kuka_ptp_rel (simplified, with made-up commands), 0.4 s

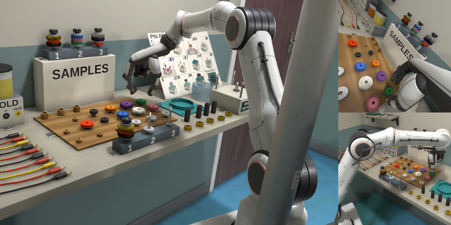R joints 10 32 70 15 74 -93, 752 9 66, 0 0 -100, 65 76 0, 45, tips 21 34 177, 34 100 178, 9 100 178, -14 57 94, -30 55 85. Torso joints 394. Base. Camera -360 558 463, 80 -49 -36, -49 -87 10

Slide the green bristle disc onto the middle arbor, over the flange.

PTP_REL {A1 0.07, A2 1.92, A3 -1.86, A4 -0.44, A5 1.08, A6 -1.75}
